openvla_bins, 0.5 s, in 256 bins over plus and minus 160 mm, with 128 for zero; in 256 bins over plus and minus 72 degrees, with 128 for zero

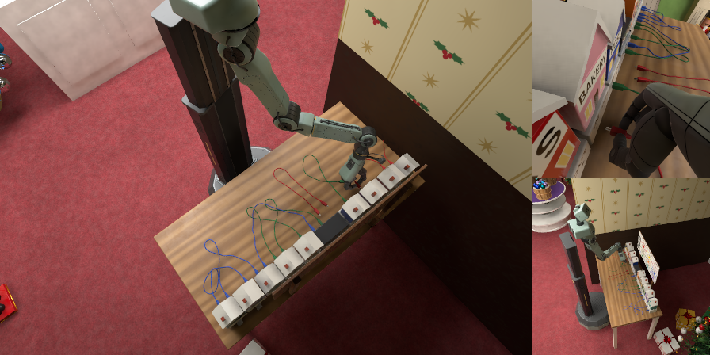R 416 34 1549, 41 51 76, -82 57 6, 1, tips 24 41 129, 24 68 131, 8 55 75, -13 52 67. Base. Camera 1485, -4 -38 -92

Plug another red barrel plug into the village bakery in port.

135 137 123 132 130 125 1 128 128 128 128 128 128 128 128 128 128 128 128 128 128 128
